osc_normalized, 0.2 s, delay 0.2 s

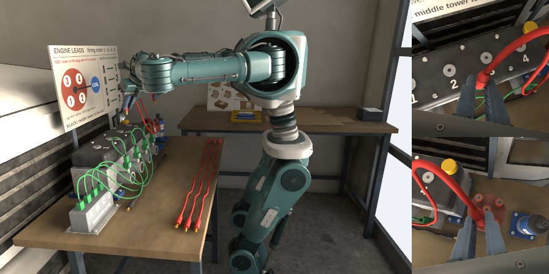R 558 -277 284, 54 17 -83, 41 -91 9, 14. L 577 28 299, 52 -24 -82, -52 -85 -8, 14. Base. Camera 117 1041 512, 13 -94 -31, -99 -13 -2

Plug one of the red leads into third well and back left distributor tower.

[0.108, 0.042, -0.155, 0.070, -0.055, -0.051, 1.00, 0.104, -0.063, -0.153, -0.069, -0.037, 0.042, 1.00, 0.000, 0.000, 0.000]
